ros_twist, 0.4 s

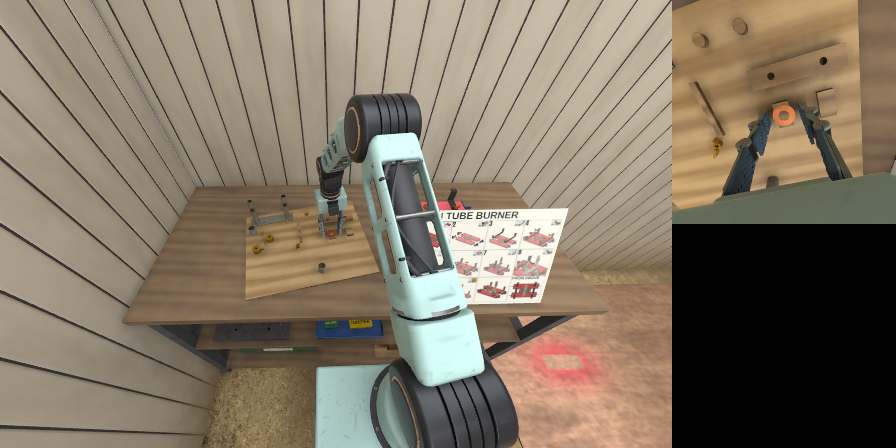R 583 130 37, 0 0 -100, 19 -98 0, 48. Base. Head -2 48. Camera -2 132 728, 66 -2 -75, -3 -100 0

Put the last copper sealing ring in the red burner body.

twist: {linear: {x: 0.000, y: 0.000, z: -0.002}, angular: {x: 0.00, y: 0.00, z: 0.00}}
gripper: {position: 0.032}
cmd_vel: {linear: {x: 0.000, y: 0.000}, angular: {z: 0.000}}
head: {pan: 0.00, tilt: 0.00}
